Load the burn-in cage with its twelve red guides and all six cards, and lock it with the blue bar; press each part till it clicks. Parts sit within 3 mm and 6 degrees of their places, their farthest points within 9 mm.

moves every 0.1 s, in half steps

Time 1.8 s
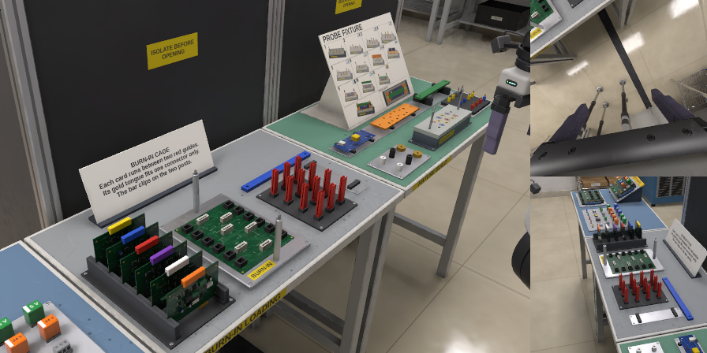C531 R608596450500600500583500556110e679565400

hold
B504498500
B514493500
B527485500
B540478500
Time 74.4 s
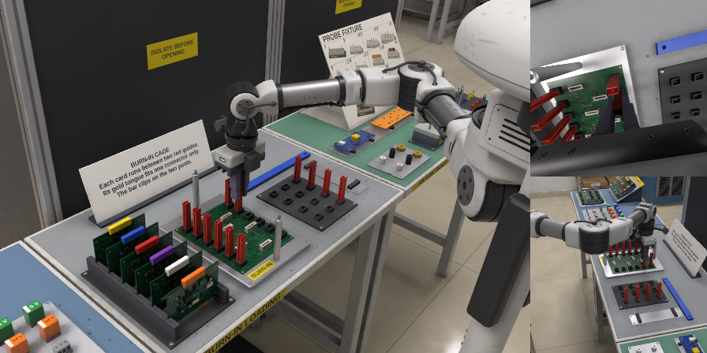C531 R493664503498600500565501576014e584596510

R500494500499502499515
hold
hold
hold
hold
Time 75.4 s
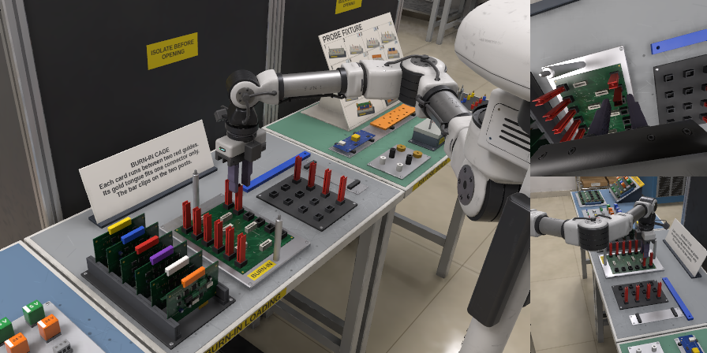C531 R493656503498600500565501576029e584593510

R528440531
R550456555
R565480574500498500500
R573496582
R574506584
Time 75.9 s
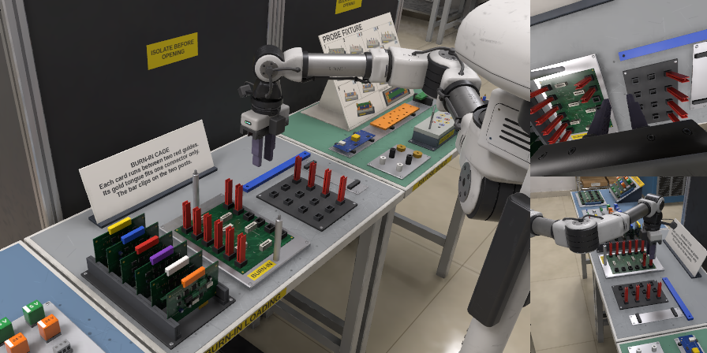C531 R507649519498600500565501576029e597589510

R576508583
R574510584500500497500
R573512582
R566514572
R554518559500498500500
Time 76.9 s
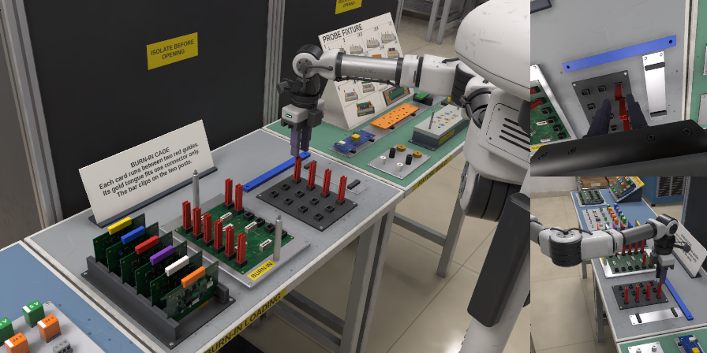C531 R528655542499600500564501577029e613593509

hold
hold
hold
R500520500
R499540501
R500550500501502499500
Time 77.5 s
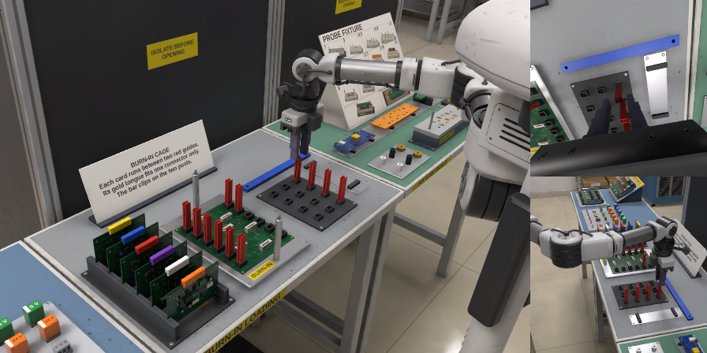C531 R527659542499600500564501577029e612595509

R500542500
R500524500
R500510500
hold
R499500499500500500471
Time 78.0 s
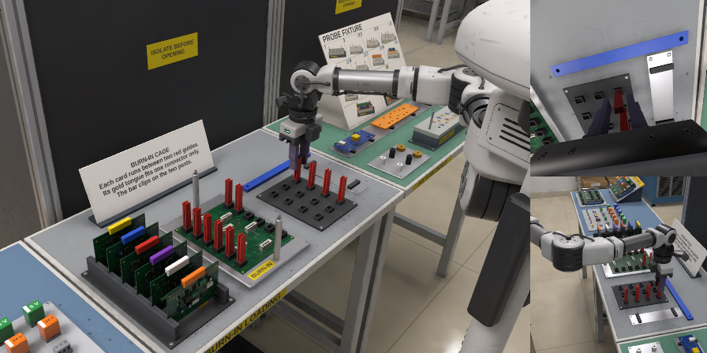C531 R527665542500600501565500576029e612597509

hold
hold
hold
hold
R500500500
R500496500
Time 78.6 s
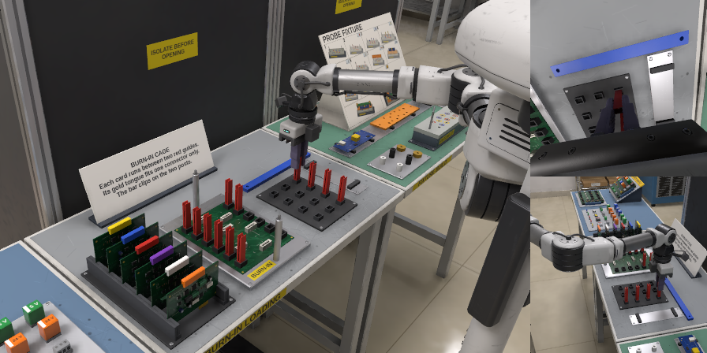C531 R527665542500600501565500576014e612597509

R497480497
R493462490
R476454462
R459458434
R442472412500498500500
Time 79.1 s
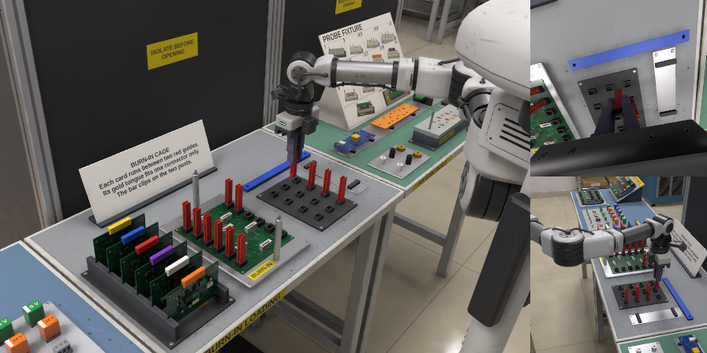C531 R523657535500600501565500576014e610593509

R438486405
R435494402497498500500e452502506
R435496402e446506506
R434498401
R436500404
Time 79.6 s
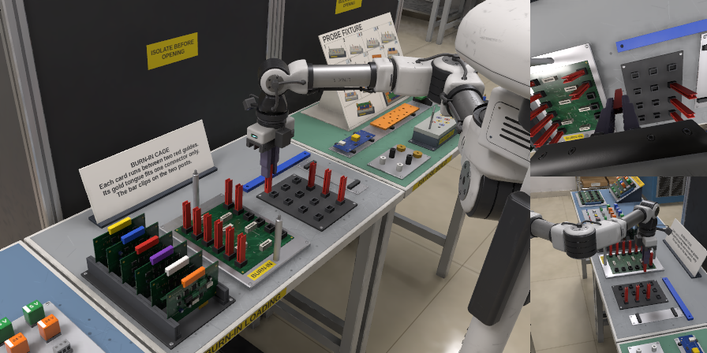C531 R507655511500600500564500577014e598592510

R446506417500498500500
R459512437
R479518465
R493518487
R499514499
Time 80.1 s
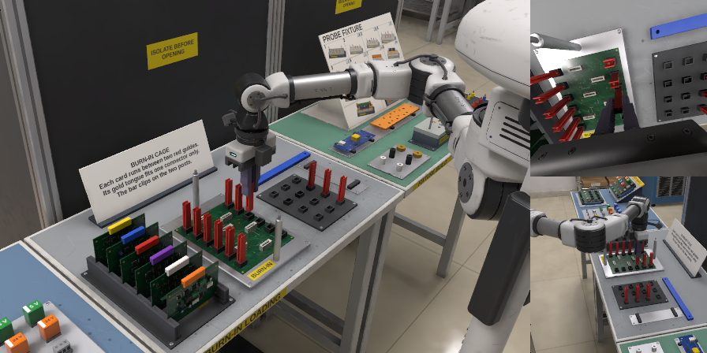C531 R499658497500600500563500578014e589593510

hold
hold
R501502501
hold
hold
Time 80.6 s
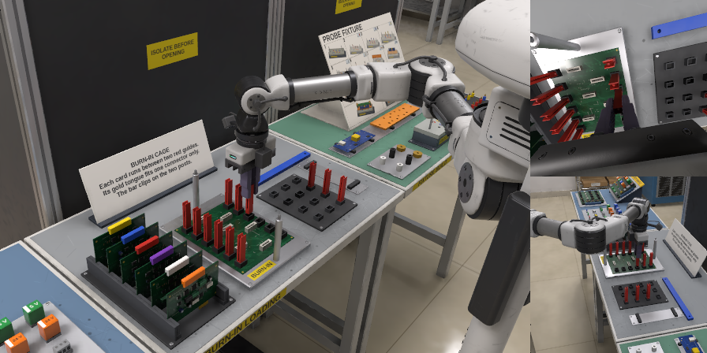C531 R499659498500600500563500578014e589594510

hold
R500502500499500501500
R499504501
R500510503
R500516500
R501520499
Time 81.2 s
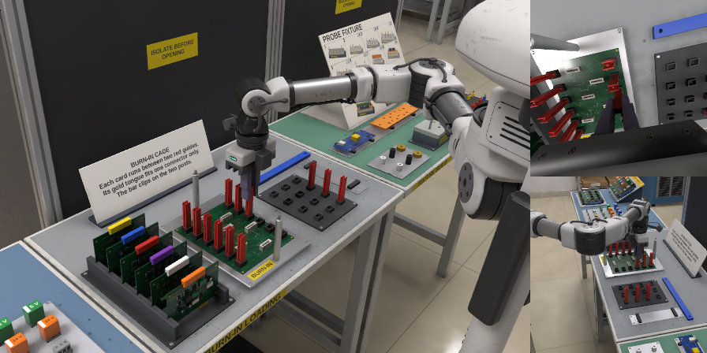C531 R499660498499600499563501578014e589595510

R500522500
R500522500
R500522500500500500500
R500530500
R500536500
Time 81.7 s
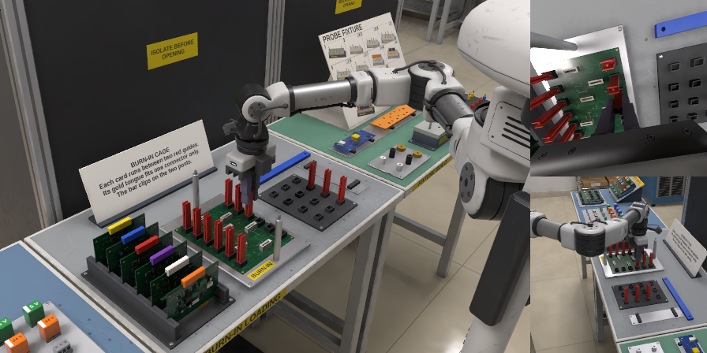C531 R499663498499600500563501578014e589596510

R501538501
hold
hold
R501524501
R500508500
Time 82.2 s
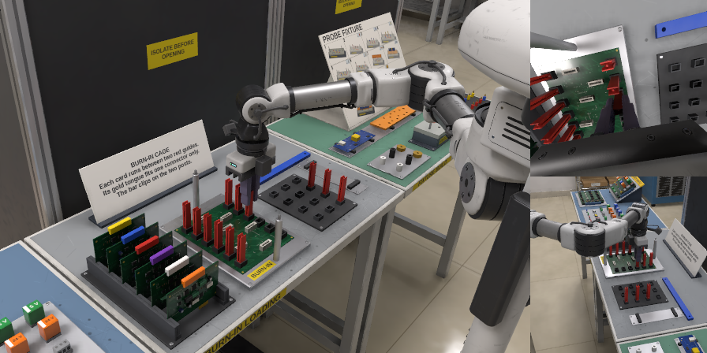C531 R499663498499600500563501578014e589596510

R500500500
R500492500
R500490500
hold
hold
R500490500497500500515
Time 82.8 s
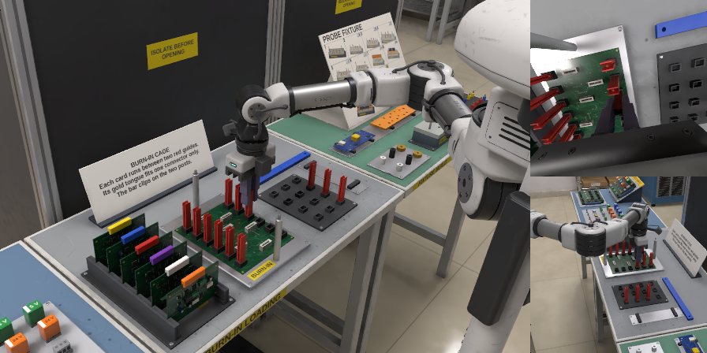C531 R499663498499600500563501578014e589596510

hold
hold
hold
hold
hold
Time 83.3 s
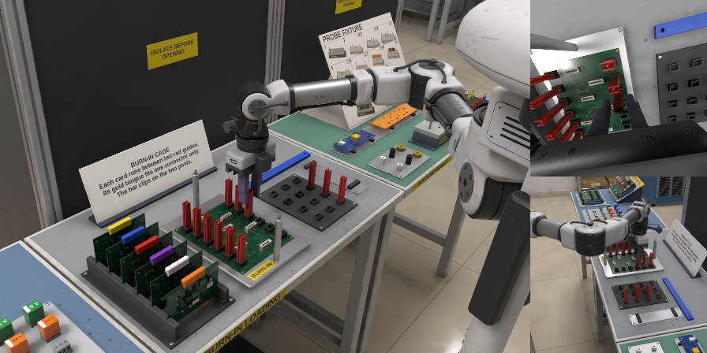C531 R499662498499600499563502578029e589595510

R501492499
R501472499
R506450503
R509438510
R527446527
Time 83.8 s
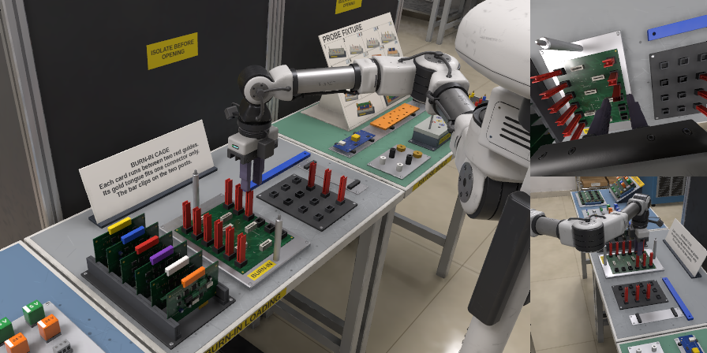C531 R500652499499600499563502578029e591591510

R550468549500502500500
R569490567
R579502577
R581508580501500499500
R581510580
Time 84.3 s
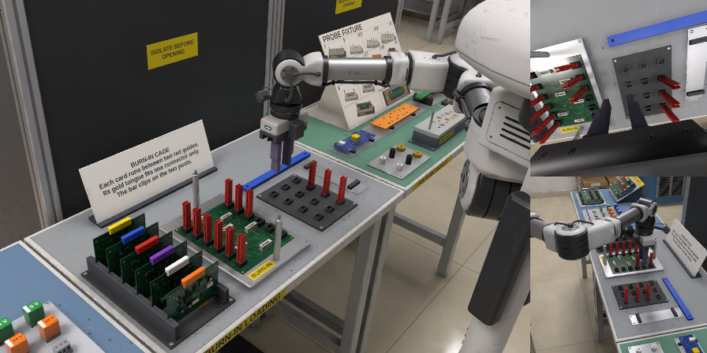C531 R518650516499600499564501577029e607589509

R580510579
R579508577
R572510570
R560512559501502499500
R539516540
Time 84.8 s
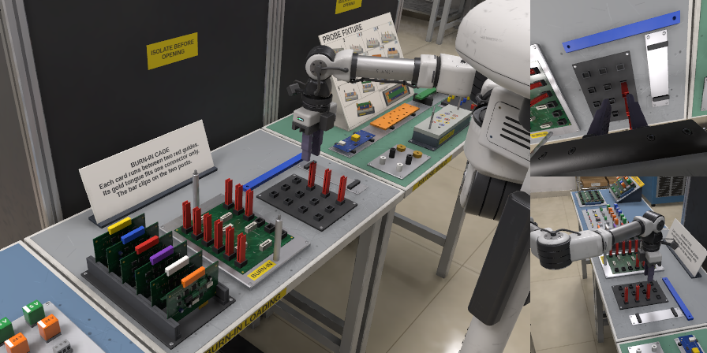C531 R535653534499600500564501577029e621591506

R518516519e513514496
R504514504
R499510499
hold
hold
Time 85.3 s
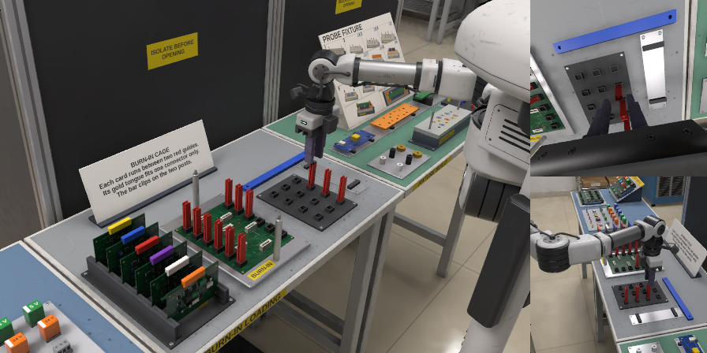C531 R536655535500600500564500577029e623593506

R500500500
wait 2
R500520500
R500540500
R500550500
R500542500
R501524499
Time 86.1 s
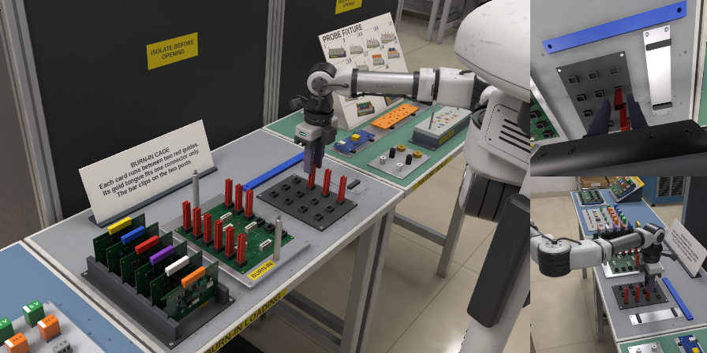C531 R536664535500600500564500577029e622597506

R500510500
hold
R500500500501498501471
hold
R500500500500500500500
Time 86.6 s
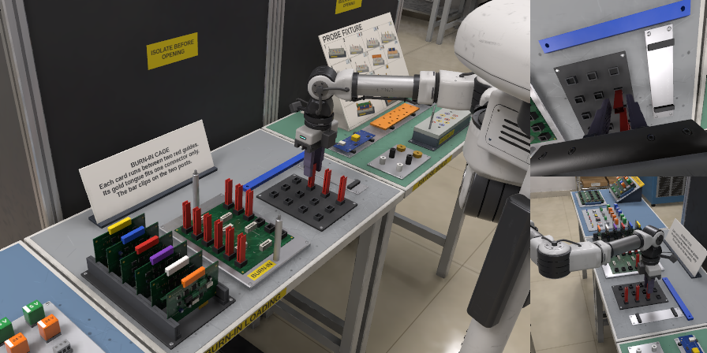C531 R536665535499600501564500577021e623598506

R500500500
hold
hold
R500496500
R497480497
R492462488
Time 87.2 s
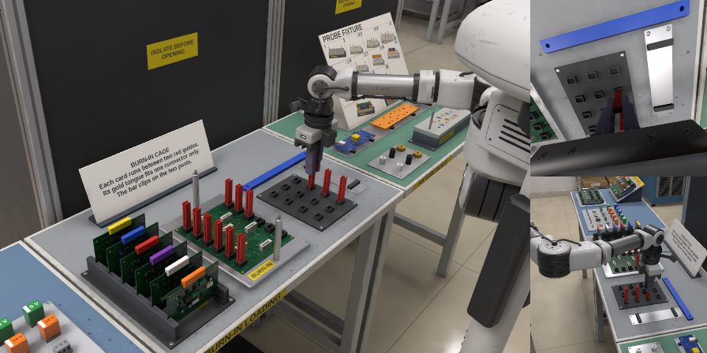C531 R536664535499600500564500577014e623597506

R473454465
R453458437
R437474417
R430486409
R429494408
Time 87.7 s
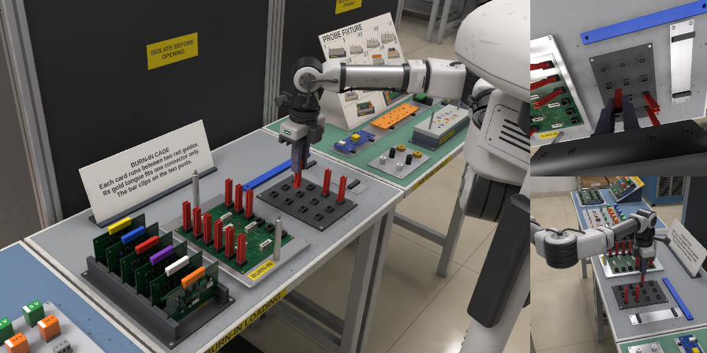C531 R525655519499600500564500577014e615592508

R431496406497500500500
R431498406
R432498408
R441504421
R456512440
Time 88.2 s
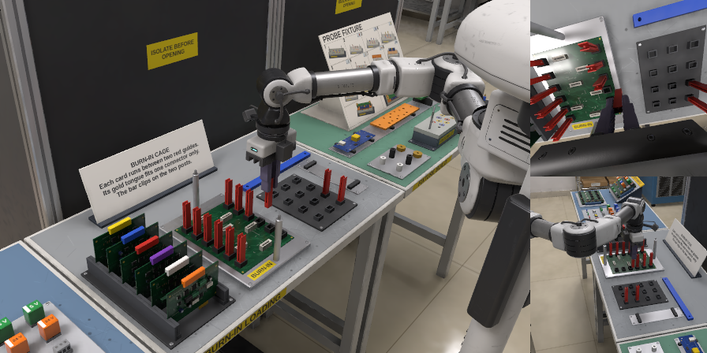C531 R508655497500600499564501577014e598591510

R476520468
R489520488
R497514500
R500506500
hold
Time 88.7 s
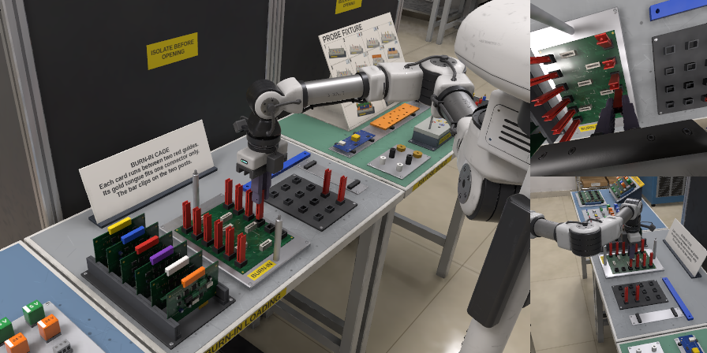C531 R505659492500600499564501577014e594593510

hold
Re500506500
hold
hold
R500500500
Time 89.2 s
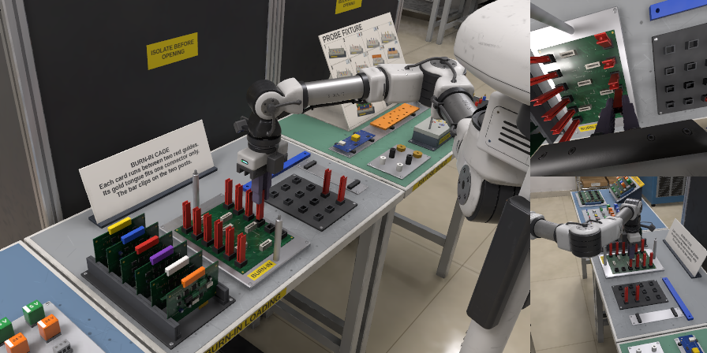C531 R505659492500600499564501577014e594594510

hold
R500502500
R499506501501500501500
R499510501
R500514500
R500518500
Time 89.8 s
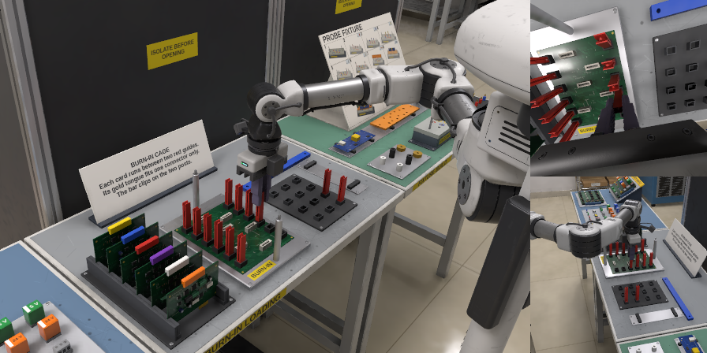C531 R505660493499600500564501577014e595594510

R500524500
R500526500
R500520500
R499526501
R499534501
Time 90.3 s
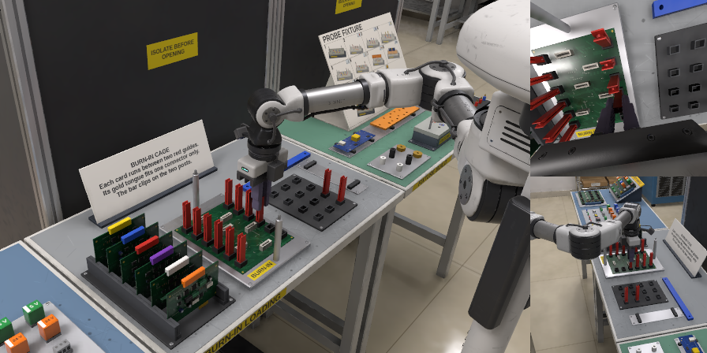C531 R505663492499600500564501577014e594596511

R499538501
hold
hold
R500534500
hold
R500532500
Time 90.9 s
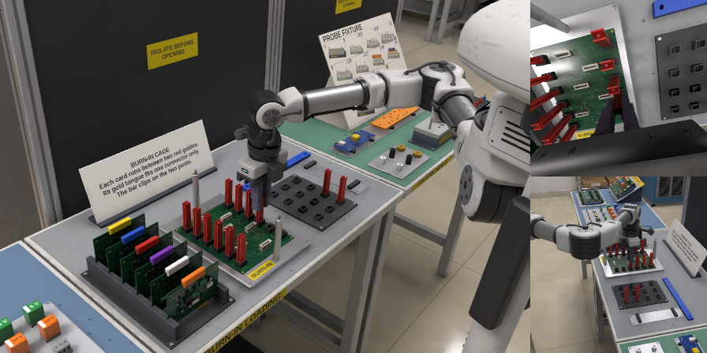C531 R505664492498600501564501577014e594596511

R500524500
R500512500
R500504500
R500496500
hold
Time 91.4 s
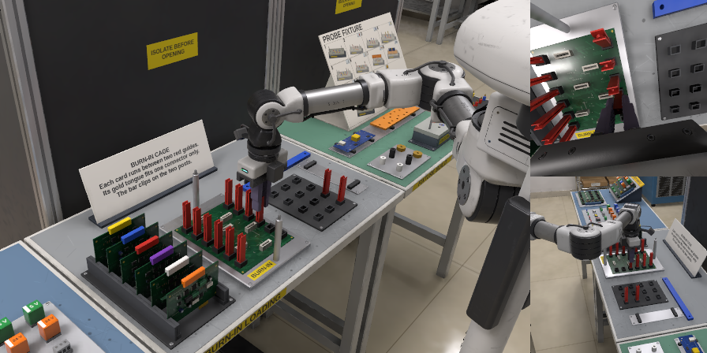C531 R505664492498600500564501577014e595596511

R500494500
hold
hold
R500494500499500499515
hold
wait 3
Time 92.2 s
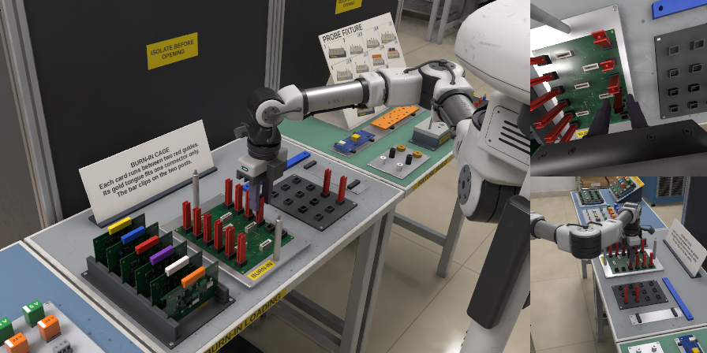C531 R505662492499600500564501577029e594595511

hold
R500492500
R500472500
R507450505
R516436512
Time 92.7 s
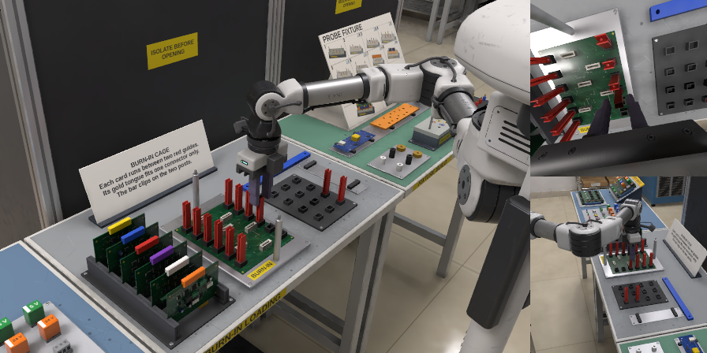C531 R505658493499600500564501577029e595593510

R534440528
R556458549
R574482566
R583498573
R586506573
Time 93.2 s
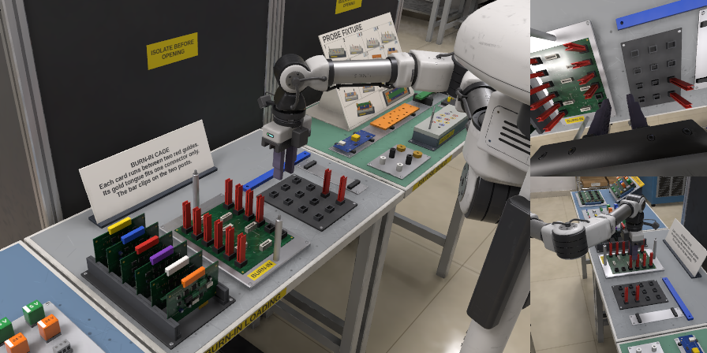C531 R519649505499600500564501577029e611589508

R586508573
R584510574
R583512573
R576516566
R561520552
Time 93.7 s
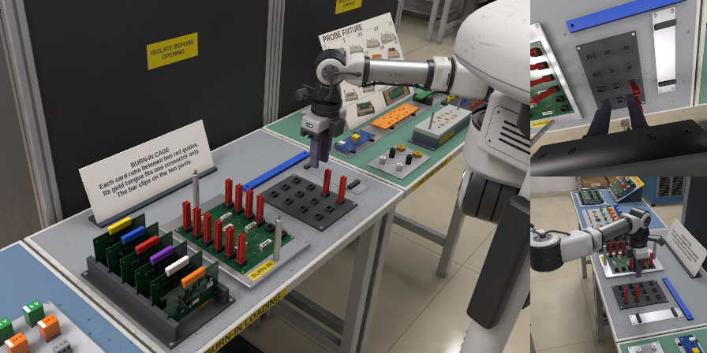C531 R540651523499600500564501577029e629591503

R540520534
R516520515e509514498
R504514504e503512500
R500510500e499508501
Re500502500
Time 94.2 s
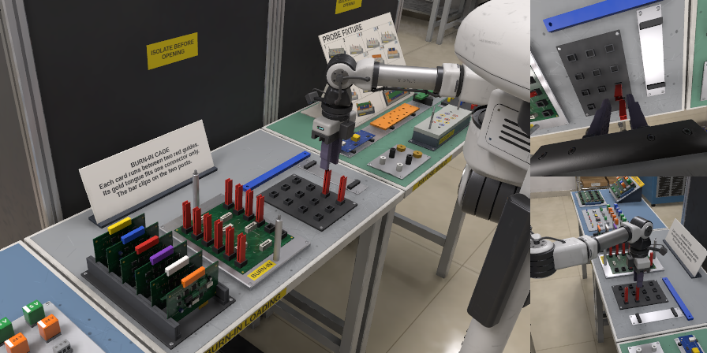C531 R545655528499600500564501577029e633594502

hold
hold
R499520499
R499542499
R499552499
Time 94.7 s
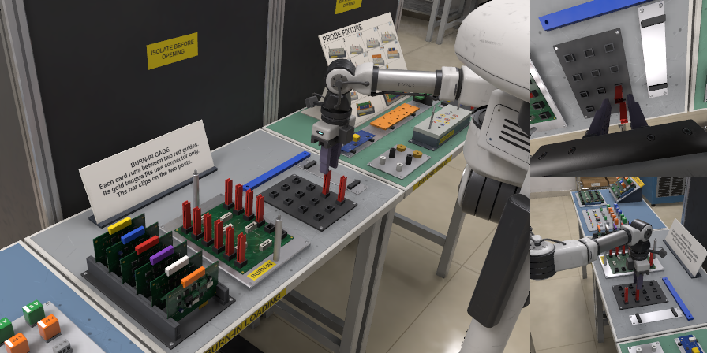C531 R545659528499600500564501577029e633595502

R500542500
R500524500
R500510500
hold
R501500501501502499471
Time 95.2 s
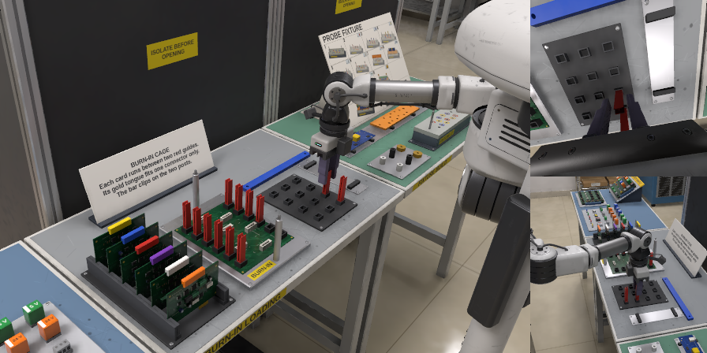C531 R545665528499600500564501577029e632598502

hold
hold
hold
hold
hold
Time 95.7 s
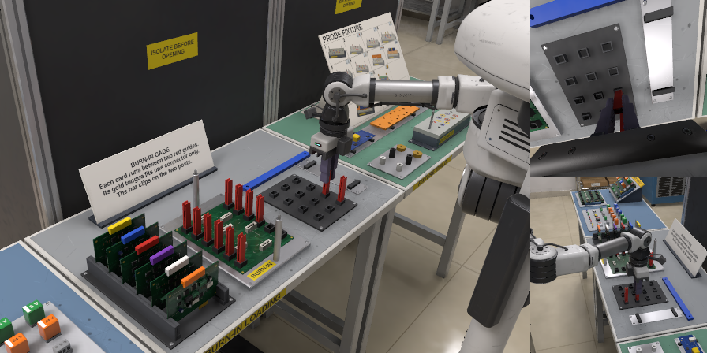C531 R545665528500600501565500576014e632598502

R499496499
R496482496
R491466487
R470460465
R447466440
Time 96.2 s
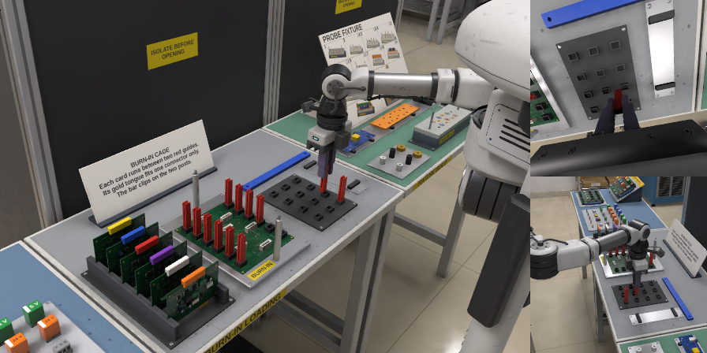C531 R541659523499600501565500576014e631595503

R431478422
R426484413497498500500
R426488410e435500521
R425490412e427504521
R425494412
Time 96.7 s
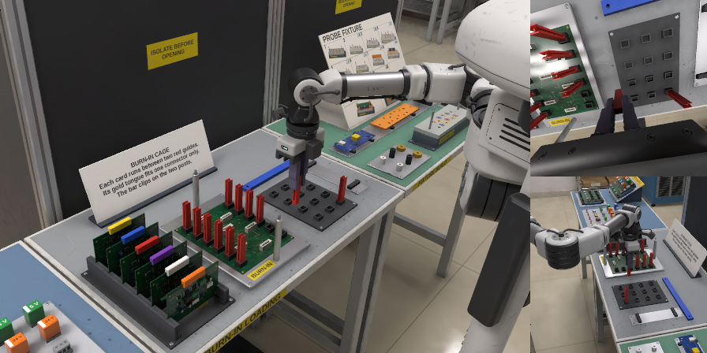C531 R523655502500600500564500577014e616593508

R424496415
R438502426
R452508444
R474516469
R489518488
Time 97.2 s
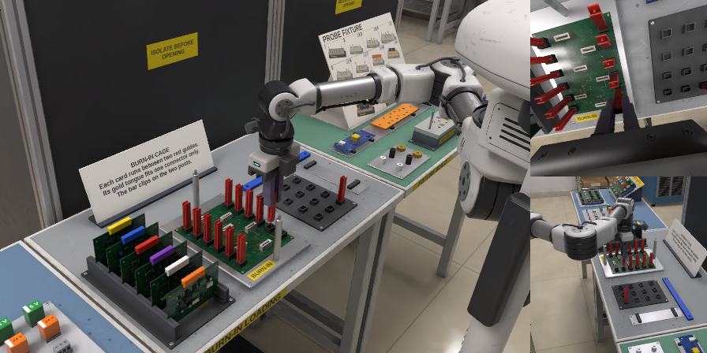C531 R511657487500600500564500577014e599593510

R499514499
hold
R501502501
R501502501
hold
hold
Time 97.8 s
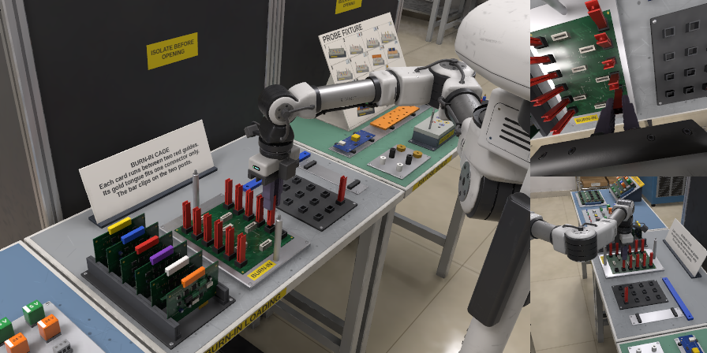C531 R511659487500600499564501577014e599595510

hold
R500508500
R500516500501500501500
R500522500
R500524500
R500524500
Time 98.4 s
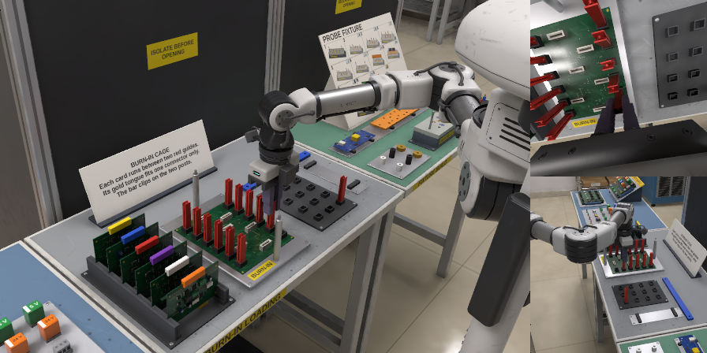C531 R511663487499600500564501577014e600596510

R500522500
R500528500
R500534500
hold
R500534500
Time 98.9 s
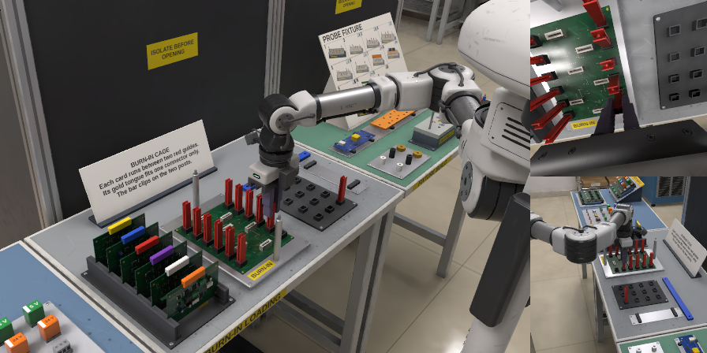C531 R511663487498600501564501577014e599597510

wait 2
R501522501
R501512501
R501504501
R500496500
hold
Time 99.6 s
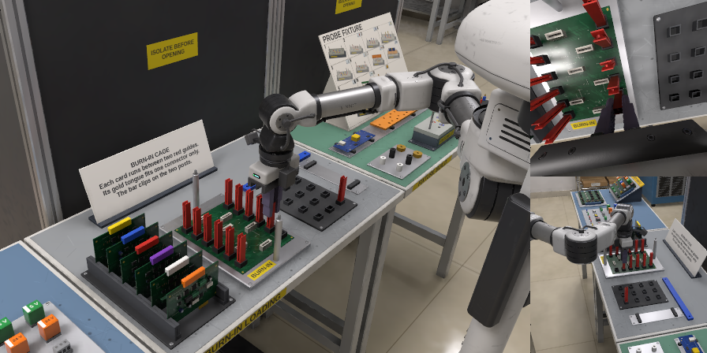C531 R511663487498600500564501577014e600597510

hold
R500494500499500499515
hold
hold
hold
hold
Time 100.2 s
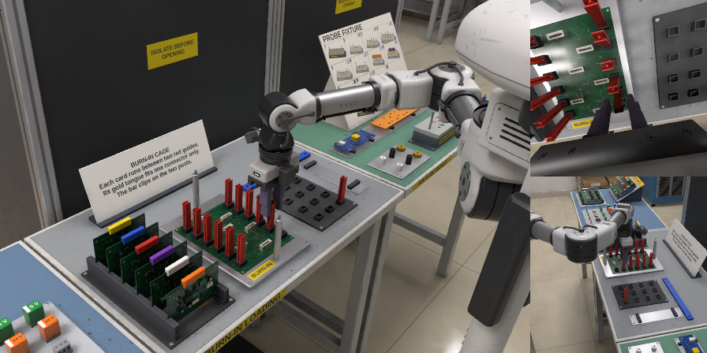C531 R511662487499600500564501577029e599596510

hold
R501498499
R501480499
R501460501
R507442507
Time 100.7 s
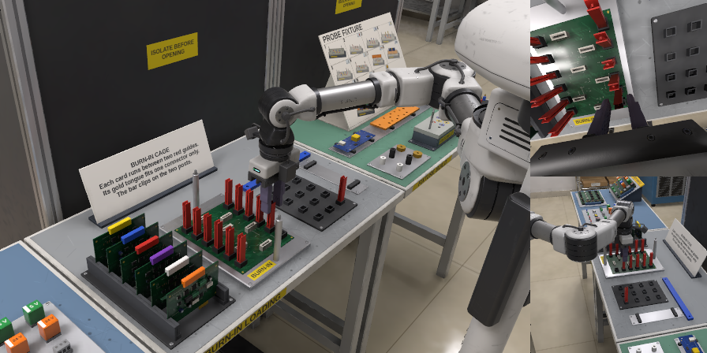C531 R511659487499600500564501577029e600594510

R519438515
R544456533
R569480551e580502489
R585498566e598510483
R590506569
